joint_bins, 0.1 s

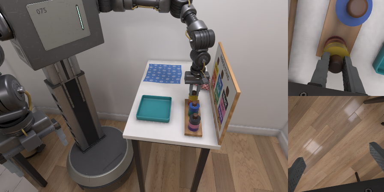R joints 110 44 -114 113 -76 10 157, 484 -315 1048, 0 0 -100, 0 100 0, 110. L joints 86 39 -113 78 -64 2 -103, 565 372 878, 0 0 -100, -80 -60 0, 23. Torso joints 811. Base. Camera 878 -301 1451, -55 54 -63, 73 68 -6

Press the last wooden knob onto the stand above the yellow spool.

128 128 128 128 128 128 128 255 128 128 128 128 128 128 128 94 128 128 128 128
